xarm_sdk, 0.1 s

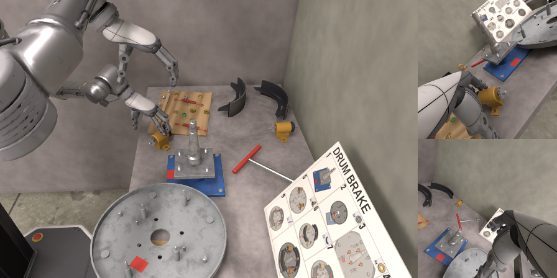R 573 -6 433, 0 0 -100, 100 0 0, 104, tips 9 -10 133, 25 112 135, 7 113 135, -11 113 131. L 512 253 66, 6 1 -100, -96 28 -6, 104, tips 9 10 133, 25 -113 135, 7 -119 134, -11 -100 125. Base. Camera 683 -665 804, 4 76 -65, 100 -5 0
right.set_servo_cartesian([572.7, -5.6, 433.2, -180.0, 0.0, 90.0])
right.set_gripper_position(850)
right.move_thumb(8.8, -9.9, 133.1)
right.move_index(24.9, 112.2, 134.9)
right.move_middle(6.5, 112.6, 135.3)
right.move_ring(-11.4, 113.0, 131.4)
left.set_servo_cartesian([512.2, 253.2, 66.2, -176.7, 1.4, -106.1])
left.set_gripper_position(850)
left.move_thumb(8.8, 9.8, 132.9)
left.move_index(24.9, -112.5, 134.8)
left.move_middle(7.3, -118.7, 134.2)
left.move_ring(-11.5, -99.9, 125.3)
base.move(0.0, 0.0, 0.0)

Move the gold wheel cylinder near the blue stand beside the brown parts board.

right.set_servo_cartesian([587.9, -19.9, 421.4, -179.9, 0.1, 88.8])
right.set_gripper_position(764)
right.move_thumb(9.8, -2.2, 133.7)
right.move_index(24.9, 104.5, 135.5)
right.move_middle(6.5, 104.8, 135.3)
right.move_ring(-11.4, 105.2, 131.3)
left.set_servo_cartesian([511.1, 246.3, 68.1, -179.9, -0.2, -106.7])
left.move_thumb(9.3, 6.8, 133.3)
left.move_index(24.6, -112.1, 134.9)
left.move_middle(6.0, -111.1, 135.6)
left.move_ring(-12.2, -119.3, 126.1)
